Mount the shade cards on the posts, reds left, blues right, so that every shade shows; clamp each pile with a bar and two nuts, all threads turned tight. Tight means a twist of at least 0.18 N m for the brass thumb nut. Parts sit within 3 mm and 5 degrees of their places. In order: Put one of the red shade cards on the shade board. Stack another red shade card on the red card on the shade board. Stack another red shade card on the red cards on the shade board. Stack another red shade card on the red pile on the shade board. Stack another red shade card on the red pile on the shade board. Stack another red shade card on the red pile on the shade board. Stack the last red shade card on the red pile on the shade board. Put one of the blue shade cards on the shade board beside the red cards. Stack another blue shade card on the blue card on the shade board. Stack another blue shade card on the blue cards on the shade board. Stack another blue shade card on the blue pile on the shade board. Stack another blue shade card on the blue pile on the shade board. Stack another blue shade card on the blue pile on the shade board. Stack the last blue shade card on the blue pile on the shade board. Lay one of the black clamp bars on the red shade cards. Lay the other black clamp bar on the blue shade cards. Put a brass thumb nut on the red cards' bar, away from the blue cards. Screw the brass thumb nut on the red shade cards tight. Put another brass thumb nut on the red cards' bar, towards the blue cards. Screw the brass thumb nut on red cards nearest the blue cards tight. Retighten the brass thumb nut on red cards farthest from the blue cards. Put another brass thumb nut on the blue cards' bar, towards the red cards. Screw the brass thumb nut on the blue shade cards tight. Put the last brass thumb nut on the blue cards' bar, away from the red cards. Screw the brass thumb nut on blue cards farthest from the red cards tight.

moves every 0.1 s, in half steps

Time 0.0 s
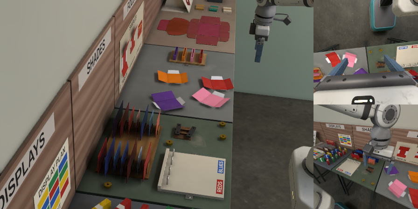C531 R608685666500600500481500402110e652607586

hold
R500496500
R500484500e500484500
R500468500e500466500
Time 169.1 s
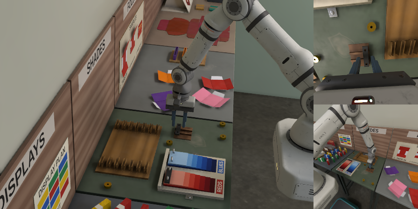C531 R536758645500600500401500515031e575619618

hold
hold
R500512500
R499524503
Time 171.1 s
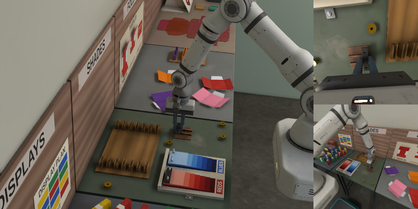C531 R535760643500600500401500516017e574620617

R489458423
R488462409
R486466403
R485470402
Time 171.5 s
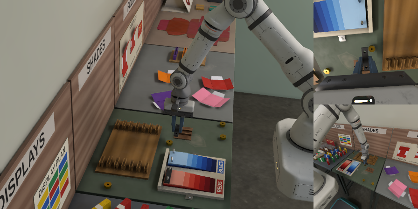C531 R532751625500600500401500516017e574612605

R484478400
R487486401
R487500405
R487512417
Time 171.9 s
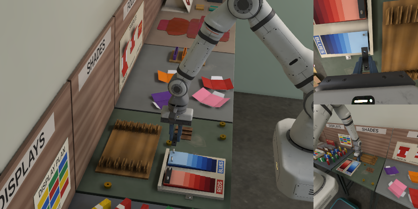C531 R529748604500600500401500516017e573608592

R491520442
R496520465
R498512485
R500504496
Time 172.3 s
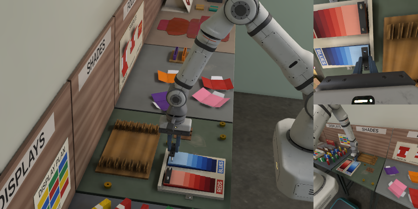C531 R528752595500600500401500516017e569610587

hold
hold
R501504502
R501508502501500502500
R501512502
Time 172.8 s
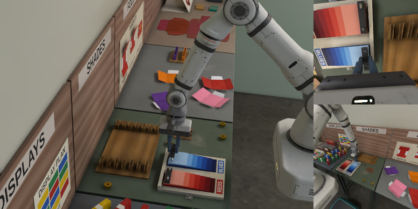C531 R528753595500600500401500516017e569611587

R501512502
R500514500
R500514500
R500510500
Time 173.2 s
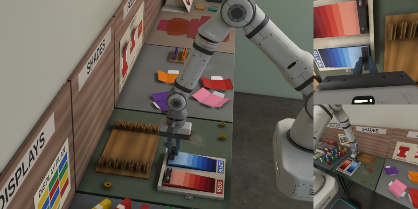C531 R528756595499600500401499516017e567613587

hold
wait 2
R500500500
R501502502
R501508502
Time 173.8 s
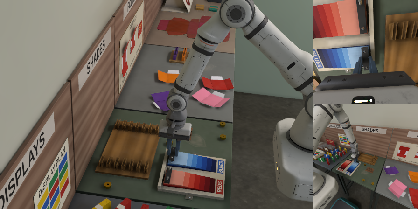C531 R528757595499600500401499516017e567614588

R500512500
R500514500
R500512500
hold
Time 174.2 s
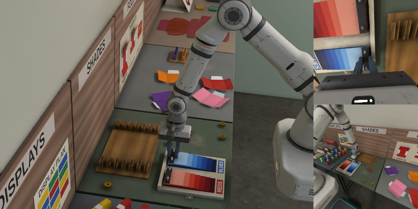C531 R528760595499600500401499516017e565616588

hold
R500502500500500500511
hold
hold
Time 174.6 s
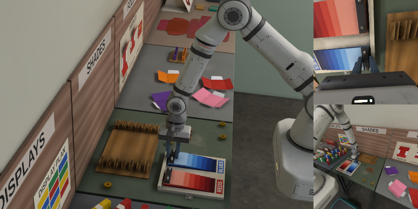C531 R528760595499600500401499516026e565616588

hold
R503500501
R503490501
R506476506500496500512
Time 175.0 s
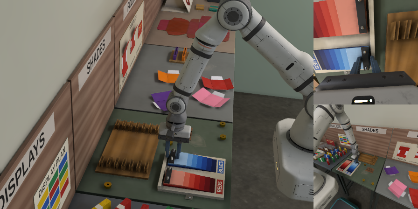C531 R528760595499600500401499516028e565615588

R515464517500488500500
R527458530500478500500
R542466550500472500500
R553476564500466500500
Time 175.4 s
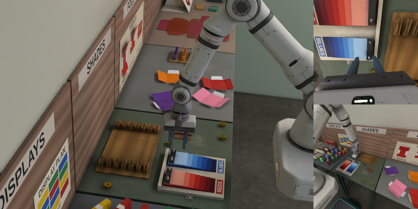C531 R532752600499600500400499504040e572609591

R561486575500466500500
R566492579502468499500
R569500580502470499500
R567504581500470500500
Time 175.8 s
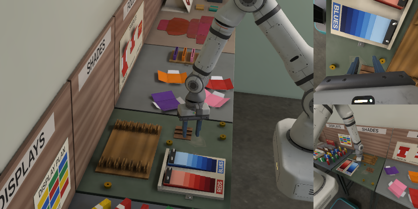C531 R547750618499600500402499478040e580605602

R567506581499472498500
R567508581501472497500
R566512579502472499500
R566514579502470499500
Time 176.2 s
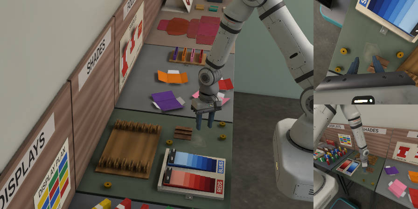C531 R561752635499600500409499458040e587606615

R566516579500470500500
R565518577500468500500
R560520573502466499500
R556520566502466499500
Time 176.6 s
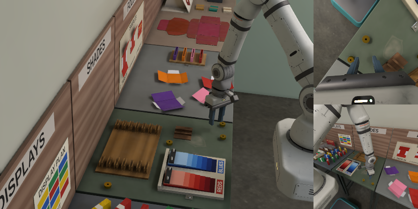C531 R575755652500600500421499438040e595609628

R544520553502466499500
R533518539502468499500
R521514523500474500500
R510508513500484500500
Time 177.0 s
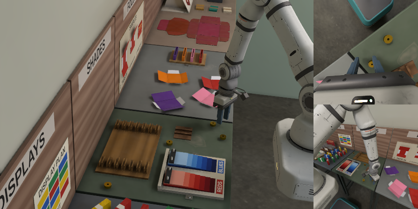C531 R583759661500600500437500422040e600613636

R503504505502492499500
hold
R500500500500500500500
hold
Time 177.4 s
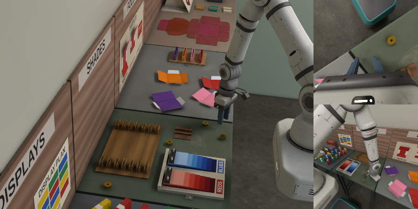C531 R583760661500600500440500420040e600613636

hold
R492494498500496500500
R480488498500490500500
R457484498500484500500
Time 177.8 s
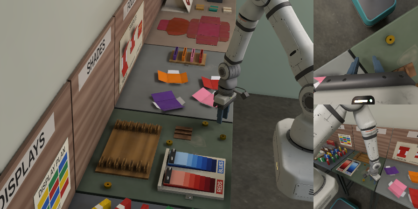C531 R581759661500600500443500418040e599612635

R440486497500478500500
R431496497500474500500
R438510498500474500500
R457516498500480500500
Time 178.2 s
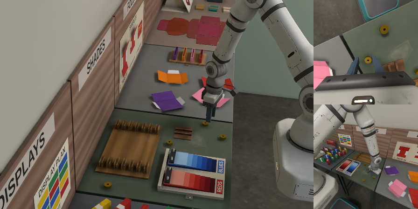C531 R569757661500600500456500410040e592614632

R476514498500486500500
hold
hold
R500500500
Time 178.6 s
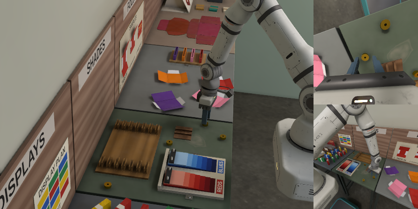C531 R565760660500600500464500407040e590616632

hold
R500502500
R501510502
R502520503
R502526503
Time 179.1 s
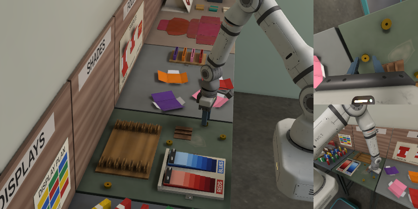C531 R565762661500600500463500407040e589618633

R501524502
R500512500
hold
hold
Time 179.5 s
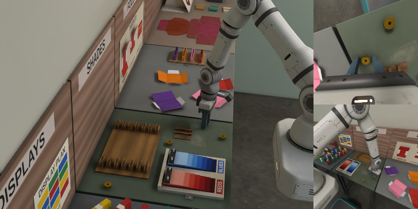C531 R565765661500600500463500407040e588620634

R500500500500500500460
hold
hold
hold
hold
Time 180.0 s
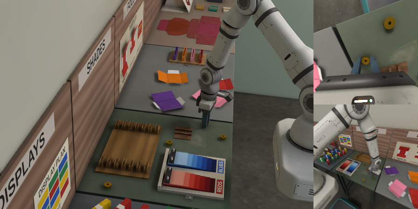C531 R565765661500600500463500407025e588620634

hold
R499496498500498500500
R500490496
R495482487500492500500
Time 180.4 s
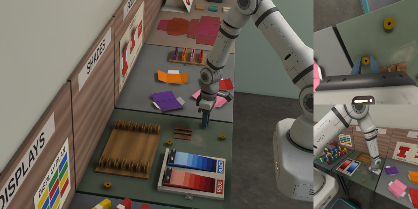C531 R565764661500600500464500407024e588620634

R487474471500482500500
R479472450500472500500
R473474432500466500500
R466474420498464501500
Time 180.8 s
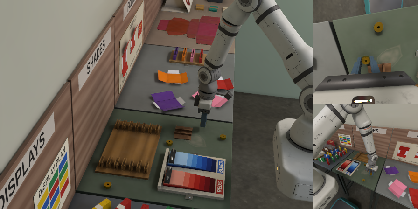C531 R561759651500600501482501402024e586614626

R462476409498464501500
R459478401500466500500
R458478399500468500500
R459478401498468501500
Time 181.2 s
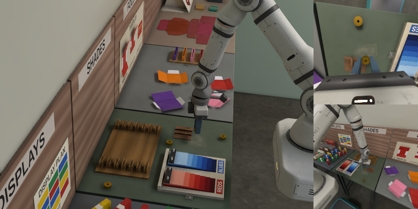C531 R553755633500600501504501400024e581609612

R459480401498470501500
R459482401499472498500
R456484400499472498500
R456484400498470501500
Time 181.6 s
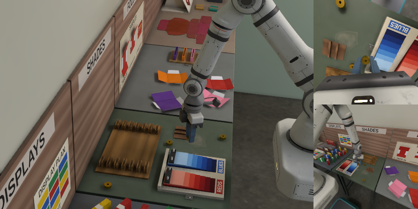C531 R543750609501600501529500404024e577606597

R459486401498470501500
R459488401498470501500
R456490400498470501500
R457492402500468500500
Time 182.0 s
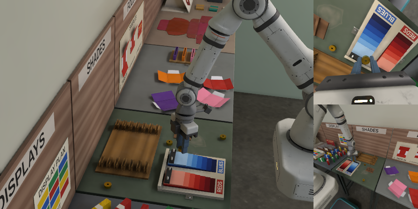C531 R534748588500600500549500413024e574605582

R461496404500466500500
R463500411498464501500
R466506420498464501500
R471512436498464501500
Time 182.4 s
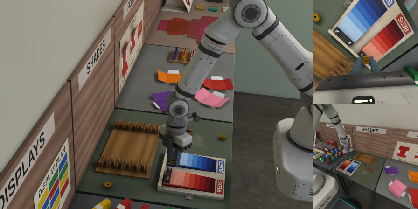C531 R526748569500600500570500429024e571607570

R478516452500464500500
R488516468500470500500
R493512481500480500500
R497506490498464501500
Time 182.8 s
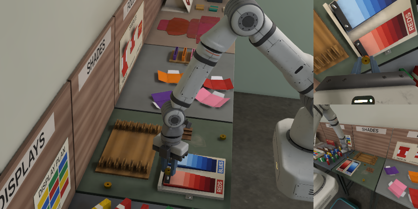C531 R523751561500600500584500445024e568611565

R498502497498428501500
R498500501500402500500
R501500502500394500500
R500500500500392500500
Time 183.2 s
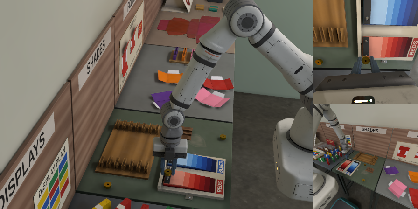C531 R522751561500600500600500505024e567611565

R500498500500392500500
R500498500500390500500
R500500500500390500500
R501500502500392500500
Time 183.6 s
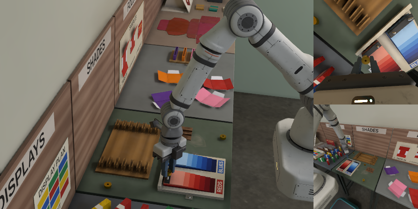C531 R522751561500600500566500575024e567611565

R500500500500392500500
R500498500500414500500
R500498500500456500500
hold
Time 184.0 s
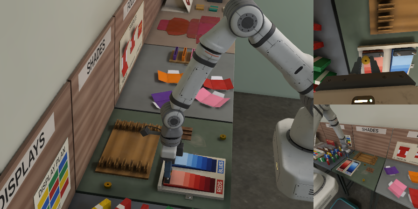C531 R522751561500600500513500599024e567611565

hold
R502504499
R502508499
R502512499
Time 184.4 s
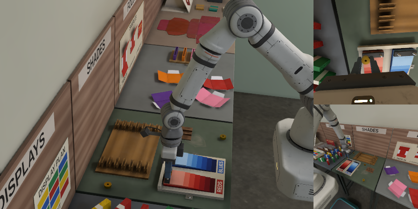C531 R523752561500600500513500599024e567612565

R500514500
R500518500
R500520500500508500500
R500512500500546500500
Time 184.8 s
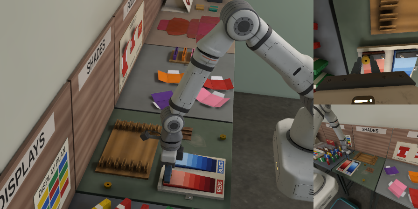C531 R523756561500600500515500599024e565614565

R502504499500588500500
R502504499500610500500
R502504499500614500500
R502504499500616500500
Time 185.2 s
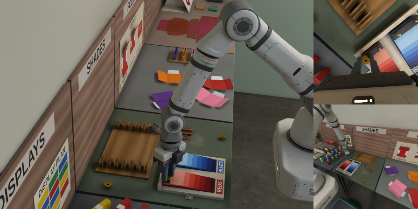C531 R523756561500600500569500573024e565614565

R502504499500616500500
R502504499500616500500
R500504500500616500500
R500504500500616500500
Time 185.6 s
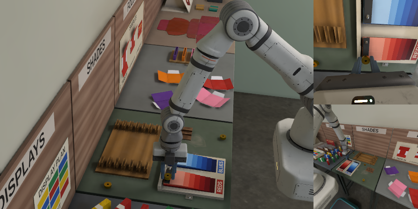C531 R523756561500600500600500498024e565614565

R500504500500616500500
R500504500500616500500
R500504500500616500500
R500504500500616500500
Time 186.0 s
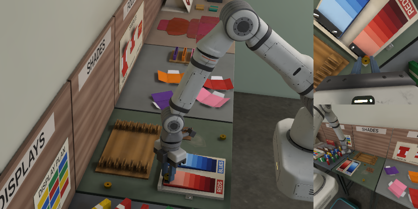C531 R523756561500600500557500418024e565614565

R500504500500616500500
R500504500500616500500
R500504500500616500500
R500504500500616500500
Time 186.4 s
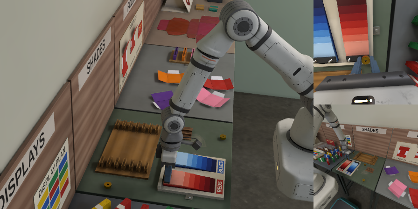C531 R523756561499600500477500403024e565614565

R500504500500616500500
R500504500500616500500
R500504500500616500500
R500502500500616500500
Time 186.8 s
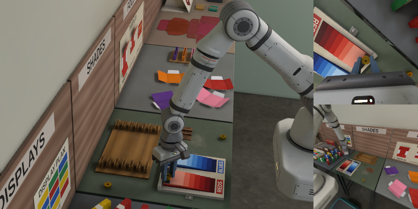C531 R523756561499600500412499452024e565614565

R501502502500616500500
R501502502500616500500
R501502502500616500500
R501502502500616500500
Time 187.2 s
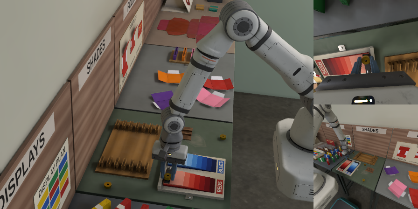C531 R523756561499600500406499533024e565614565

R501502502500616500500
R501502502500616500500
R501502502500608500500
R503502501500568500500
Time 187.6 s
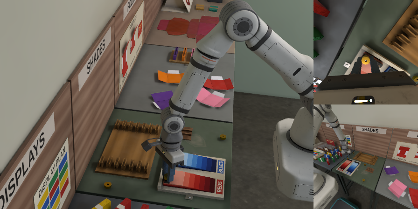C531 R523756561500600500460500592024e565614565

R503502501500526500500
R503502501500506500500
hold
hold
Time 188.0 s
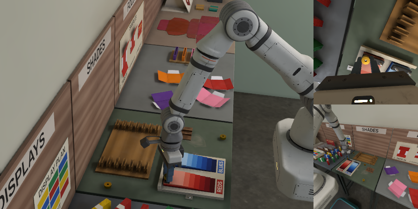C531 R523756561500600500471500596024e565614565

R503502501500500500510
R503502501500500500508
hold
R500500500
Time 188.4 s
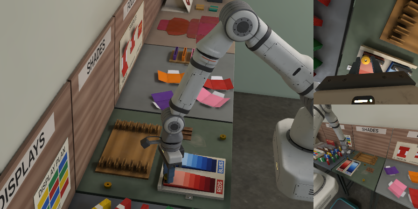C531 R523756561500600500471500596032e565615565

R500500500500492500500
R500500500500454500500
R500500500500412500500
R500498500500390500500
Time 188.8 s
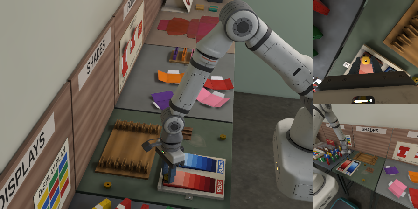C531 R523757561500600500442500581032e565615565

R500498500500386500500
R500498500500386500500
R500500500500386500500
R500500500500386500500
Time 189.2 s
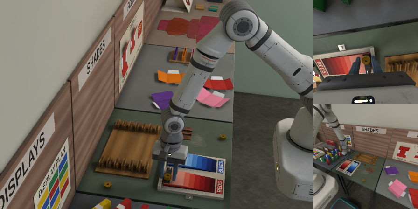C531 R523756561500600500402499522032e565614565

R500500500500386500500
R500500500500386500500
R500500500500386500500
R500500500500386500500
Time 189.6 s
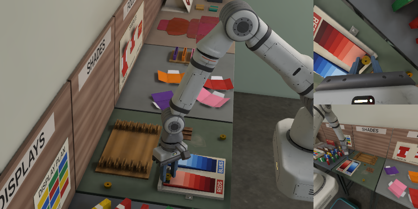C531 R523756561499600500418499442032e565614565

R500498500500384500500
R500498500502384499500
R500500500502386499500
R499500498500386500500
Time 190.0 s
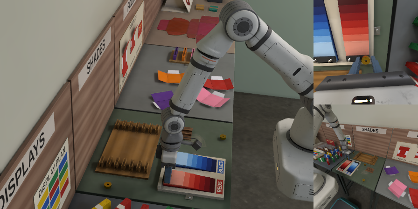C531 R523756561499600500499500400032e565615565

R500500500500386500500
R500498500500386500500
R500500500500386500500
R500500500500386500500
